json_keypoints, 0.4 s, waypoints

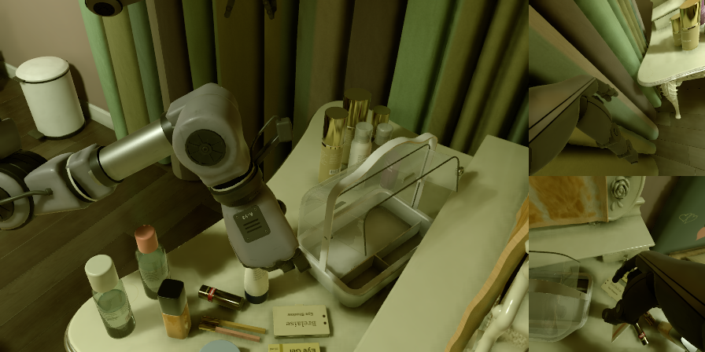R 554 -382 165, 27 48 -83, 33 -86 -39, 34, tips 15 12 125, 23 78 126, 5 44 74, -11 40 66, -27 37 59. L 487 386 215, 0 0 -100, -100 0 0, 96, tips 15 12 123, 26 -105 124, 5 -106 125, -16 -106 122, -40 -102 103. Base. Camera 512 -815 657, 1 77 -64, 100 -1 0
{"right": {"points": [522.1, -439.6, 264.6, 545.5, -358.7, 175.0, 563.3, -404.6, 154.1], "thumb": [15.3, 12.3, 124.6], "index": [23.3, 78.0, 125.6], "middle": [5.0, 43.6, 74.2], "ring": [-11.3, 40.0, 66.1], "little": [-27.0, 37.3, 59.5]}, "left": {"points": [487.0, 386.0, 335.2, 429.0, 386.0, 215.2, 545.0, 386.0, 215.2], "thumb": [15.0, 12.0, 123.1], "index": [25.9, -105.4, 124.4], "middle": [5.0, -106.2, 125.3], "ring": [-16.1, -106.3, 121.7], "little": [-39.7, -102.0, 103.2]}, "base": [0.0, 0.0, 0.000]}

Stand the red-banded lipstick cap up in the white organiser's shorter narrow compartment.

{"right": {"points": [454.7, -421.6, 292.2, 498.2, -378.4, 187.2, 496.5, -416.9, 178.1], "thumb": [15.3, 20.0, 123.6], "index": [21.7, 66.3, 124.6], "middle": [5.0, 43.3, 74.9], "ring": [-11.2, 39.7, 66.3], "little": [-26.6, 37.2, 60.0]}, "left": {"points": [486.8, 386.2, 335.1, 428.8, 386.2, 215.1, 544.8, 386.2, 215.1]}, "base": [0.2, 0.1, 0.000]}
